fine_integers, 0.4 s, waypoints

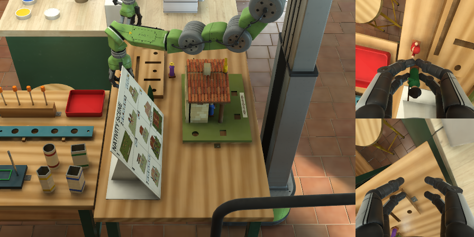R 595 -326 91, 0 -1 -100, -50 -86 1, 42, tips 18 -29 147, 18 29 147, -18 29 147, -18 -28 146. L 611 40 75, 0 0 -100, -98 -21 0, 0, tips 19 8 144, 18 -7 143, -18 -16 146, -18 15 147. Base. Camera 390 1537 1383, -1 -70 -71, -100 0 1
59487,-32607,9068,30284,-8154,-1,4179,1811,-2913,14656,1842,2865,14679,-1842,2892,14665,-1842,-2822,14619,61113,3995,7468,-24410,19725,-20,0,1852,774,14404,1842,-661,14317,-1842,-1576,14611,-1842,1522,14661,0,0,0

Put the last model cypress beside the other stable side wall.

59478,-32611,9069,30282,-8153,11,4188,1805,-2850,14652,1842,2875,14675,-1842,2844,14673,-1842,-2853,14625,58320,4810,14447,-20193,24094,51,0,1852,679,14361,1842,-579,14254,-1842,-530,14226,-1842,552,14238,11,-1,-1
